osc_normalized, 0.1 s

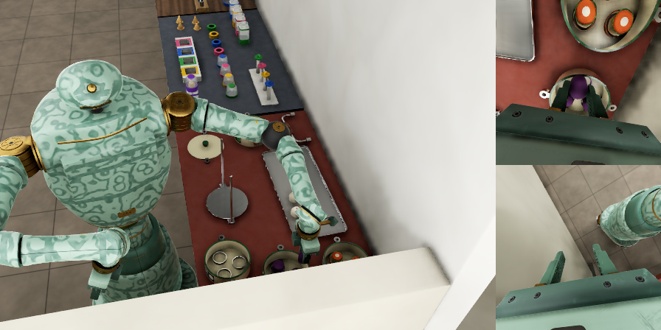R 430 -147 987, -17 -29 -94, -86 52 0, 53. L 531 459 874, 0 1 -100, 96 -28 0, 31. Base. Camera 1200 -96 2134, -62 32 -71, 45 89 2

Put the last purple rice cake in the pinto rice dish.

[0.000, 0.000, 0.000, 0.000, 0.000, 0.000, 0.03, 0.019, -0.038, -0.007, 0.001, 0.005, -0.005, 0.45, 0.000, 0.000, 0.000]
